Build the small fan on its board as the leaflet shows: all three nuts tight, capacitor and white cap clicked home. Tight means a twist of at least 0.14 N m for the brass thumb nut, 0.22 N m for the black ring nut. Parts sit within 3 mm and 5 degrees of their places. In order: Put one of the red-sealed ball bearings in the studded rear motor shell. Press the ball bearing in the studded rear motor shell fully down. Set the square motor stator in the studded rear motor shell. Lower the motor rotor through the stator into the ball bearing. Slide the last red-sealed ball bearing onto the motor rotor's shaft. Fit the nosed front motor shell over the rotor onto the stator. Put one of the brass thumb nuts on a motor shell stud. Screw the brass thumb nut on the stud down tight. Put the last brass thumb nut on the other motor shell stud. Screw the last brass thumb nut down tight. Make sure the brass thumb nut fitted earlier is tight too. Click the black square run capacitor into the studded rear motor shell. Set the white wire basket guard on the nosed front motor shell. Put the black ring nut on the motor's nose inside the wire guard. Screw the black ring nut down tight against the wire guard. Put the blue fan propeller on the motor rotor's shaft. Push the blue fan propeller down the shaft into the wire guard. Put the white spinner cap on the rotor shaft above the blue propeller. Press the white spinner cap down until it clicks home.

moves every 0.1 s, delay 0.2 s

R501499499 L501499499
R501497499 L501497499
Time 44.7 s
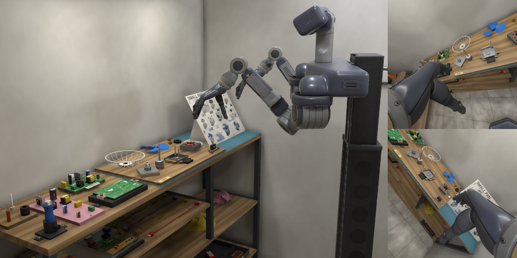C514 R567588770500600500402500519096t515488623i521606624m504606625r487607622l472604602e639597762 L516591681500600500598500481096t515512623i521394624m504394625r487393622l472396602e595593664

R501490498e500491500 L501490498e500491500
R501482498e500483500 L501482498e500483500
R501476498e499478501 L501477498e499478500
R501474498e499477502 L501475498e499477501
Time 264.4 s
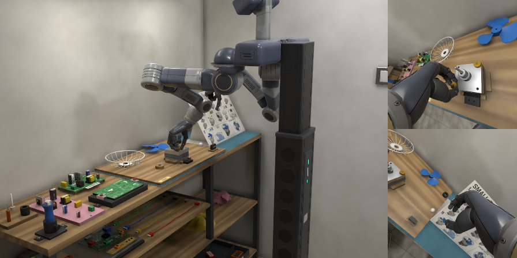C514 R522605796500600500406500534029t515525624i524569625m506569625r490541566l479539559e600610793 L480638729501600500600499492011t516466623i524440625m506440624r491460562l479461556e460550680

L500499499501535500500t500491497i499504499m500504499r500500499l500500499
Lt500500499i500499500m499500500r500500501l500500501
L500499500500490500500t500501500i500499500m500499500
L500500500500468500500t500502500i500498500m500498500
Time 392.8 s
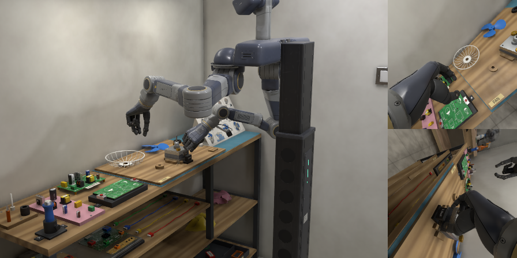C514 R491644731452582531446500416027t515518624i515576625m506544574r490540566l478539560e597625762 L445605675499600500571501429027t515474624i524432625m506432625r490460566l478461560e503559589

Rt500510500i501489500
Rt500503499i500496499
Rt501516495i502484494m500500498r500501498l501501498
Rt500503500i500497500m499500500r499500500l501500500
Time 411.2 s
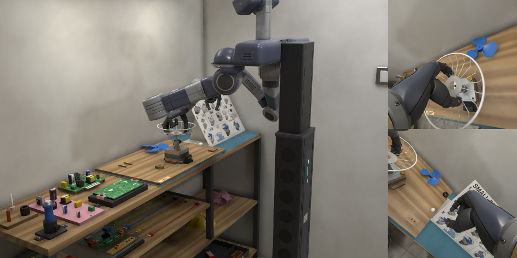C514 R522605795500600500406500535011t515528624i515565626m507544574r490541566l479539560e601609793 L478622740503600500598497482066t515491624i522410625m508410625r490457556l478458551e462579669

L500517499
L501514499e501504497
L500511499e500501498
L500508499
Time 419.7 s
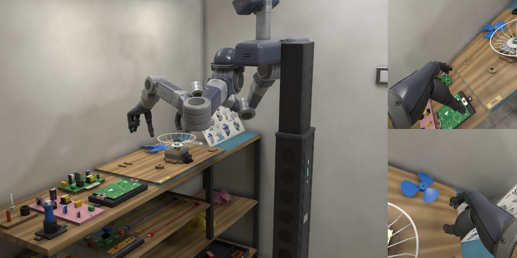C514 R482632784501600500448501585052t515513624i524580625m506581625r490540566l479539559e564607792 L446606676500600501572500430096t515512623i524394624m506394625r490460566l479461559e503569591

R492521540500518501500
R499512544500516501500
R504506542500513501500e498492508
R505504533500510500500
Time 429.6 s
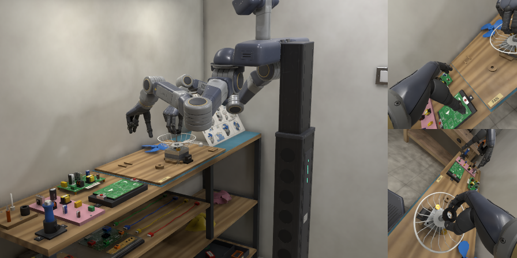C514 R478620739504600501448503415034t515522624i524571625m507571625r490543556l478541551e551599792 L445606675500600501571500429096t515512623i524394624m506394625r490460566l479461559e503569591

hold
Rt503521495m499491498
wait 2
R501504501500500501500
R501510501501500502500
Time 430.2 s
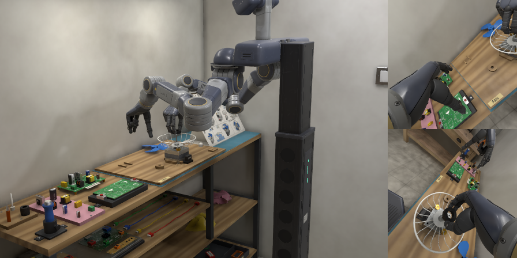C514 R478620739504600501447503415034t516522624i524571625m506571625r490543556l478541551e551599792 L445606675500600501571500429096t515512623i524394624m506394625r490460566l479461559e503569591

R501515501
R502518501500500501500e508506499
R502517501t501520495
R501514500500502500500
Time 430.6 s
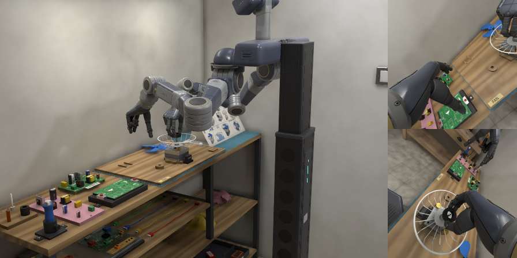C514 R478626740502600502448502415034t516522624i524571625m506571625r490543556l478541551e553601792 L445606675500600501571500429096t515512623i524394624m506394625r490460566l479461559e503569591

R501508500500507500500
R501503500500513501500
R502501500500516501500
R502501501500516500500
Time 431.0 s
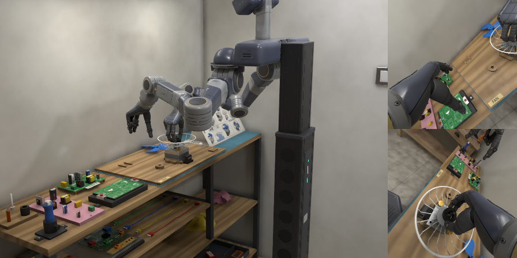C514 R477630740502600502441502419034t516522624i524571625m506571625r490543556l478541551e555603791 L445606675500600501571500429096t515512623i524394624m506394625r490460566l479461559e503569591

R502502501500515500500
R501502500500514500500
R501501500500509500500
hold
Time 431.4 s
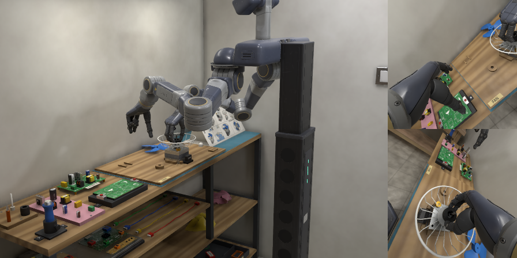C514 R477631740502600501422502438034t516522624i524571625m506571625r490543556l478541551e560608788 L445606675500600501571500429096t515512623i524394624m506394625r490460566l479461559e503569591

hold
R502500501500508500500
R502501501500516500500
R502502501500518500500
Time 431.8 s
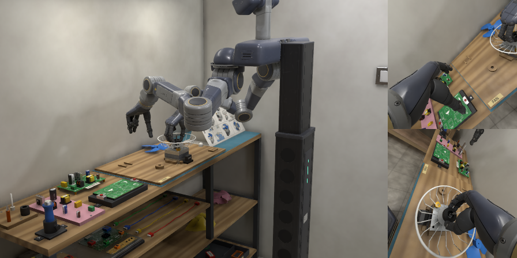C514 R477631740502600501419502441034t516522624i524571625m506571625r490543556l478541551e560609788 L445606675500600501571500429096t515512623i524394624m506394625r490460566l479461559e503569591

R501502500500518500500e503505495
R501502500500518500500
R502502501501518500500
R502501500501518500500t500520495i498488497
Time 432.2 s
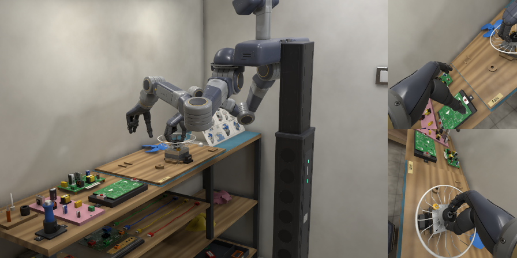C514 R477632740502600500406502466034t516522624i524571625m506571625r490543556l478541551e563611785 L445606675500600501571500429096t515512623i524394624m506394625r490460566l479461559e503569591

R502500501500518500500
R502500501500518500500
R502500501500518500500
R502500501500518500500
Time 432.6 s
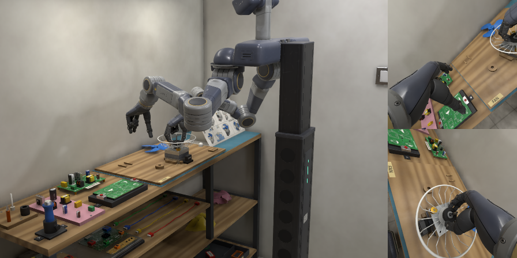C514 R478633740502600499400502493034t515522624i524571625m506572625r490543556l478541551e563614781 L445606675500600501571500429096t515512623i524394624m506394625r490460566l479461559e503569591

R502500501500518499500
R502500501501518499500
R502500501501518500500
R502500501500518500500e489497495
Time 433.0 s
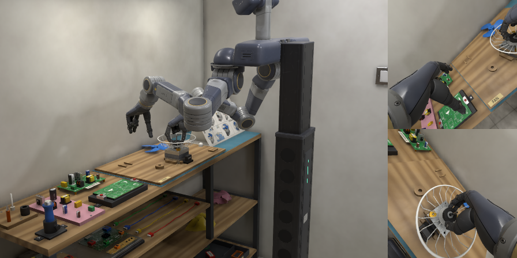C514 R478633740502600499403502524034t514522624i524571625m506571625r490543556l478541551e560615776 L445606675500600501571500429096t515512623i524394624m506394625r490460566l479461559e503569591

R502500501500518499500
R502500501500517499500
R502500501500517500500
R503500501500518500500
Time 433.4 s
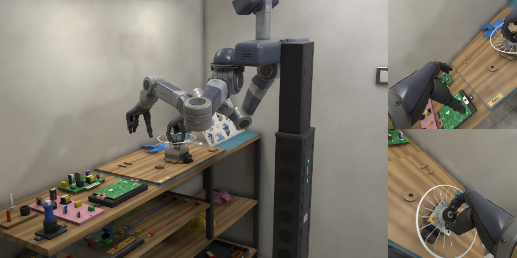C514 R478633740501600499412502547034t514522624i524571625m506571625r490543556l478541551e557614774 L445606675500600501571500429096t515512623i524394624m506394625r490460566l479461559e503569591

R503500501500518499500
R502500501500518499500
R502500501500518499500
R503500501500518500500
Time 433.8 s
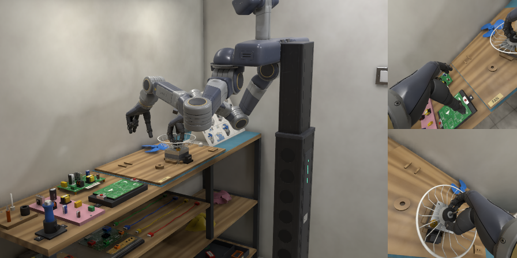C514 R478633740501600499428502569034t515522624i524571625m506571625r490543556l478541551e552614770 L445606675500600501571500429096t515512623i524394624m506394625r490460566l479461559e503569591

R503500501500517500500
R503500501499510499500
R502500501499503499500
hold
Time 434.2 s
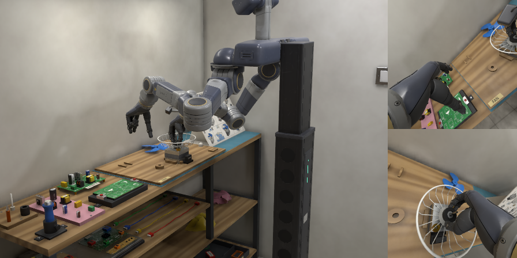C514 R478633740500600499448501585034t515522624i524571625m506571625r490543556l478541551e547612765 L445606675500600501571500429096t515512623i524394624m506394625r490460566l479461559e503569591

hold
R502499500501498500500t501510498i499494499m500495499
R502499500502492500500t499500500i500499500m500499500e501499506
R502500500501474500500t500499500i500501500m500501500
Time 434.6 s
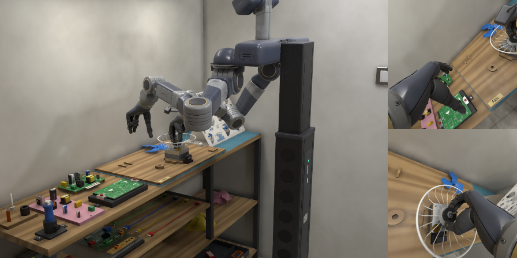C514 R478633740500600498449502586034t515522624i524571625m506571625r490543556l478541551e546612765 L445606675500600501571500429096t515512623i524394624m506394625r490460566l479461559e503569591

R502500500500456500500t499498500i500503500m500503500
R502500500499449500500t499498500i500503500m500504500e534508527
R501499499499447500500
R501499499499447501500i500501500
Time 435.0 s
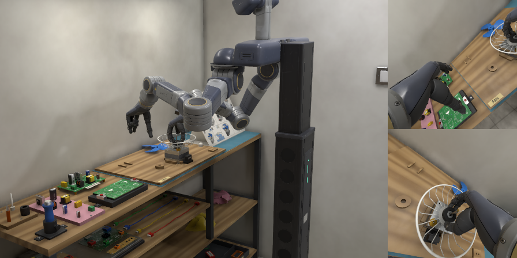C514 R478633740501600500416501554040t515519624i524574626m506574625r490543556l478541551e553614771 L445606676500600501571500429096t515512623i524394624m506394625r490460566l479461559e503569591

R501499499499447501500e518494525
R501499500499447501500
R501499501499447501500r500500501l500500501
R501499501499447500500r500500503l500500503
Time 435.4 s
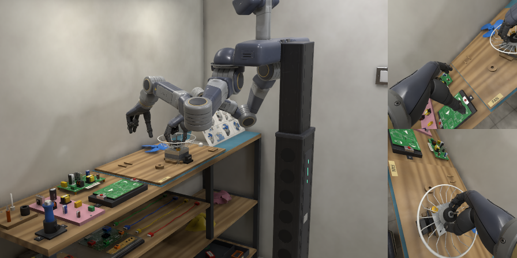C514 R478633739501600500403501476043t515518624i524576626m506576625r490543556l478541551e564614782 L445606675500600501571500429096t515512623i524394624m506394625r490460566l479461559e503569591

R500498501499451500500t500505500i500495500m500495500r500497510l501498508
R500497499499472501500i500494500
R501498499499497501500t500505500i500499500m500495500
R503499500500523500500t501503499i500498499m500499499
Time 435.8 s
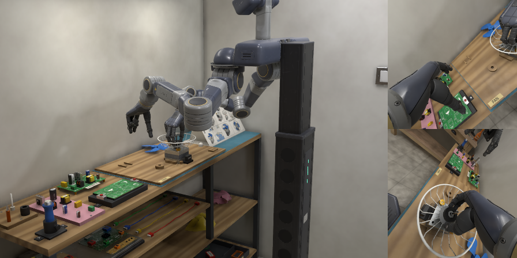C514 R478633739500600500445500417037t515520624i524573626m506573626r490540565l479540558e557604792 L445606676500600501571500429096t515512623i524394624m506394625r490460566l479461559e503569591

R503500500500542500500t502512498i499494499m500495498r500501498l500500499
R502499500500550500500t503519496i499489498m500491497r500500497l500500497
R501499500500551500500t503521495i498488498m500489497l501500497
R501499500500552500500i498487497m500487496r500500497
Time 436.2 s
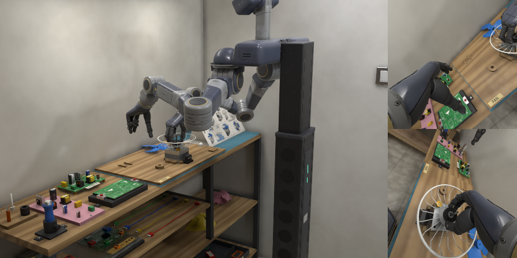C514 R478633740501600500410501455035t514523624i524573626m506573625r490540564l478540558e563611787 L446606675500600501571500429096t515512623i524394624m506394625r490460566l479461559e503569591

R501499500500552501500r500500497l501501498e487508477
R501499500501552501500l501501498
R501499501501552500500t503521494r500500497l500500498
R501499501500552500500l500500498e464491475
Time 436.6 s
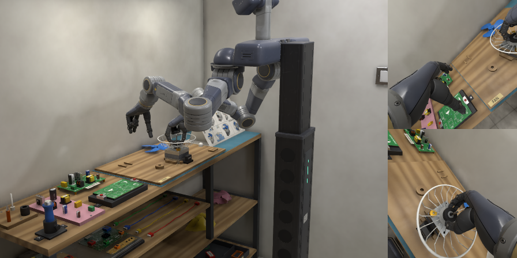C514 R478633739501600499402501522034t514523624i524572625m506572625r490540561l479540555e562615779 L445606675500600501571500429096t515512623i524394624m506394625r490460566l479461559e503569591

R501498500501548500500t501516496i499491498m500492497
R501499500501528500500t500506499i500497499m500497499r500500501l501500500
R502499501500503501500t499500500i500501500m500501500l501500501
R502499501500477501500t501498500i500503500m500502500
